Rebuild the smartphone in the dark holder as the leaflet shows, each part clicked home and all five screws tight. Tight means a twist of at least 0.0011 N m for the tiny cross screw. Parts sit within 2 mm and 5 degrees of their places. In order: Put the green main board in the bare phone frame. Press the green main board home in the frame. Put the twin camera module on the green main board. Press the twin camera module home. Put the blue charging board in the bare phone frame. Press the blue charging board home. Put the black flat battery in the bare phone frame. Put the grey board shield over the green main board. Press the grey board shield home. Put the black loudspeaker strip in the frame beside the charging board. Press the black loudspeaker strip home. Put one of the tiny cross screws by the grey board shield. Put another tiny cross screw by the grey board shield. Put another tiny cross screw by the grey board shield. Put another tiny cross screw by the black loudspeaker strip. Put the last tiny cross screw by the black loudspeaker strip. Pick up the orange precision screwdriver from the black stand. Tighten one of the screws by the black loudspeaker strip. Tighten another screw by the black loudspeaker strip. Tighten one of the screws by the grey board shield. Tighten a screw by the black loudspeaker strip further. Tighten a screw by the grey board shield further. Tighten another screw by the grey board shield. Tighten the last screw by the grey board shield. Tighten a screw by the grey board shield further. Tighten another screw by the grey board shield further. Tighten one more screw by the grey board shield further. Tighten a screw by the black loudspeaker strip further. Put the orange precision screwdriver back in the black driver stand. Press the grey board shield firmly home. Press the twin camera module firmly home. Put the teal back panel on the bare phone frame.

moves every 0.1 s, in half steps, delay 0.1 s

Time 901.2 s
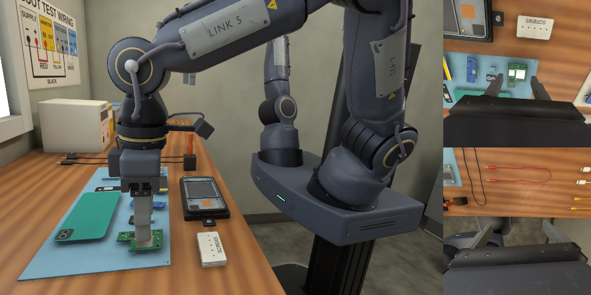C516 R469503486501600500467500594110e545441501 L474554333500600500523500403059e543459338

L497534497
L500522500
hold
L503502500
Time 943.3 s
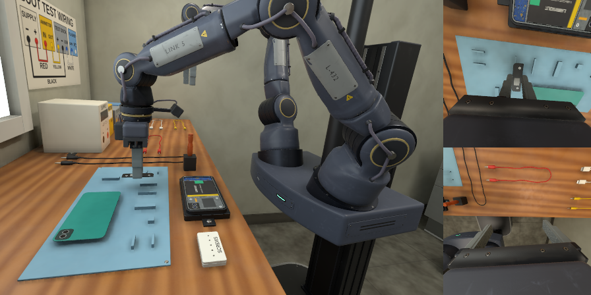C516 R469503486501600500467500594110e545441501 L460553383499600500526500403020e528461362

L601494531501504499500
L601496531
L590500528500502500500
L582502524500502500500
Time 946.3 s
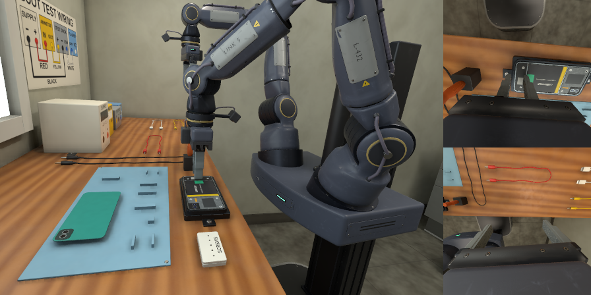C516 R469503486501600500467500594110e545441501 L488557395500600500522500403026e541450364

L501506501
L501508499
hold
hold
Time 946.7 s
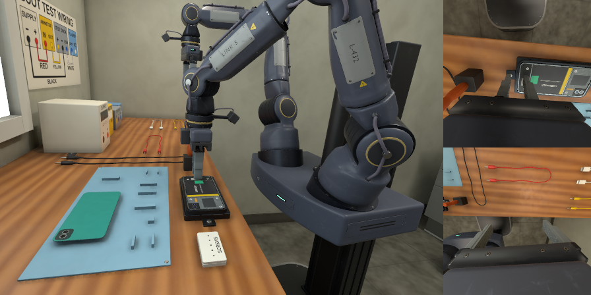C516 R469503486501600500467500594110e545441501 L488558396500600500522500403026e541450364

hold
L503496500
L504488493500498500500
L509482470500490500500
L515482442500478500483
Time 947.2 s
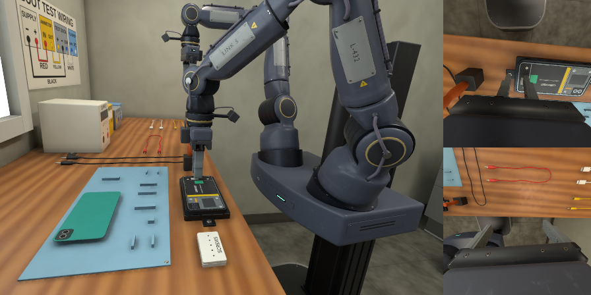C516 R469503486501600500467500594110e545441501 L489556394500600500525500403026e543450363

L520486416501458501500
L521490403501440501500
L522492396500432500500
L524494395499430499500
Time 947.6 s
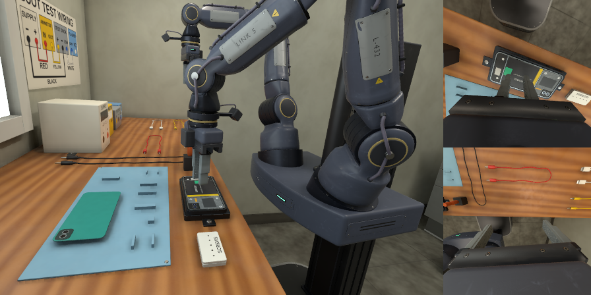C516 R469503486501600500467500594110e545441501 L492554375500600501559501419012e551446357

L524496398499432499500
L522498399499432501500
L522498396499430501500
L524500395500428500500
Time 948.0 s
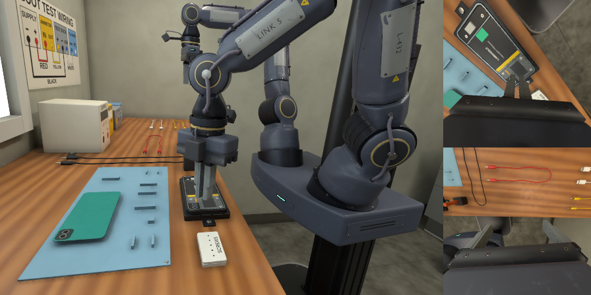C516 R469503486501600500467500594110e545441501 L496554354500600500590500457008e557445352

L522500399500430500500
L522502399499432499500
L521504406499438499500
L518504420499446501500
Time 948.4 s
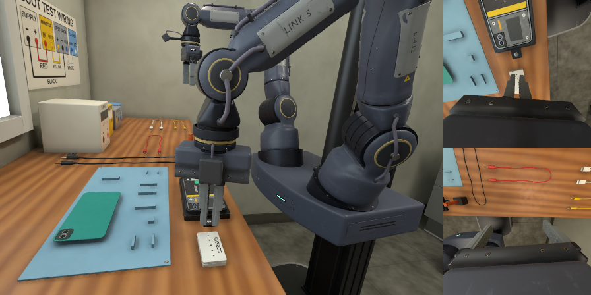C516 R469503486501600500467500594110e545441501 L500554334500600500600500503008e559446349

L513506440499462501500
L511506460499478501500
L505506480
L504502493
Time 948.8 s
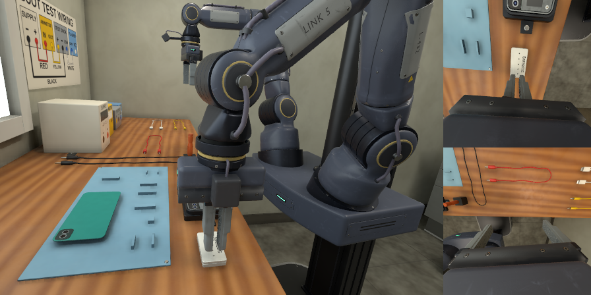C516 R469503486501600500467500594110e545441501 L502556324500600500597500523008e558447347

L501498501500500500500
L501498501
L501500501
L501512501
L503524503
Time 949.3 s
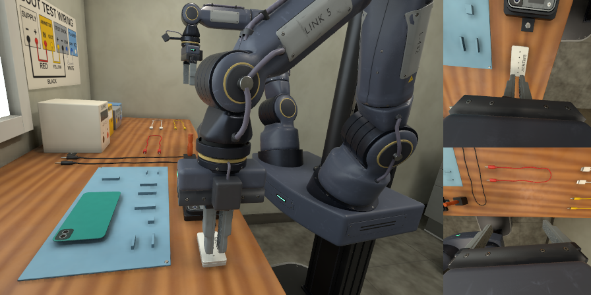C516 R469503486501600500467500594110e545441501 L502556324500600500597500523008e558447347

L503524503
L504516501
hold
hold
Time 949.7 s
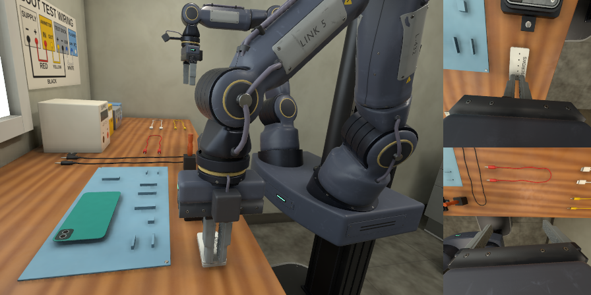C516 R469503486501600500467500594110e545441501 L502560325500600500597500523008e556448347

hold
hold
L500500500500500500503
L500500500500500500503
L503500500500500500503
L503500500500500500503
L503500500500500500495
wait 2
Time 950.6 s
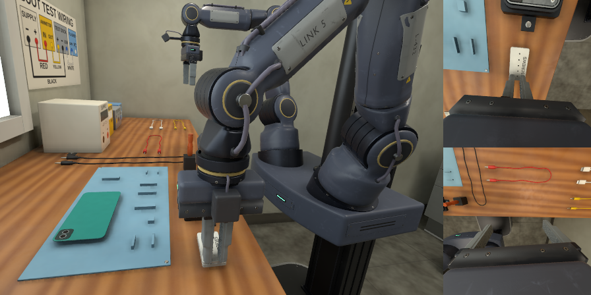C516 R469503486501600500467500594110e545441501 L502560325500600500597500523011e556448346

hold
hold
hold
hold
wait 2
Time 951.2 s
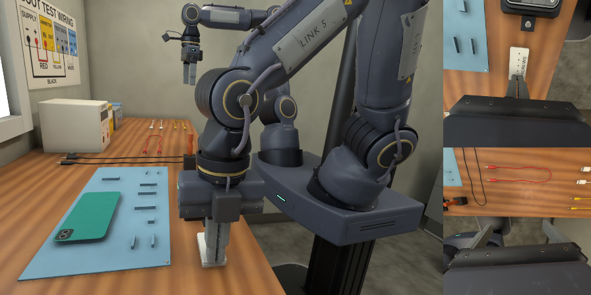C516 R469503486501600500467500594110e545441501 L502560325500600500597500523003e556448346

hold
L500500500500500500506
hold
hold
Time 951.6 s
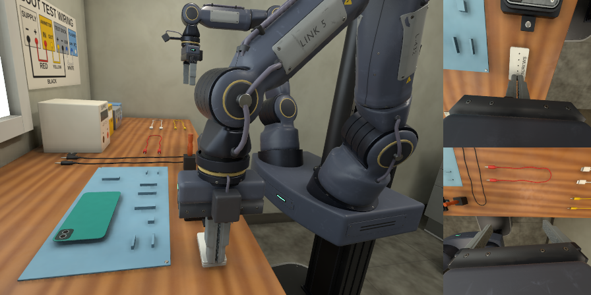C516 R469503486501600500467500594110e545441501 L502560325500600500597500523002e556448346

hold
L500500500
hold
hold
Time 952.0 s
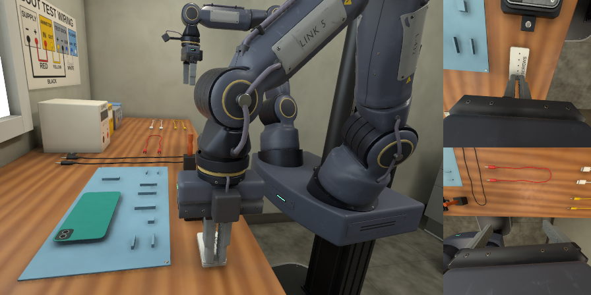C516 R469503486501600500467500594110e545441501 L502560325500600500597500523007e556448346

hold
L501500501499500501503
L500500500500500500503
L501500501500500500503
L503500500500500500503
L503500500500500500503
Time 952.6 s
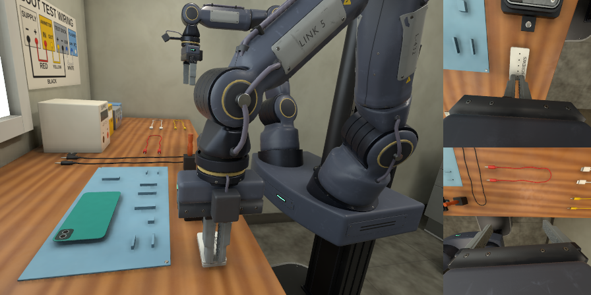C516 R469503486501600500467500594110e545441501 L502560325500600500597500523010e556448347

L503500500500500500496
hold
hold
hold
